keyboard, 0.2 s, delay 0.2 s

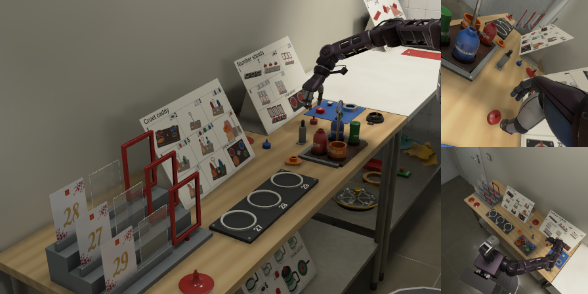R 341 846 2149, 0 100 0, -75 0 -67, 46, tips 13 10 104, 20 69 105, 5 69 105, -8 34 55, -18 33 49. Base. Camera 926, -1 43 90, 100 2 0

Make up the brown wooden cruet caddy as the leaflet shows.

> f2
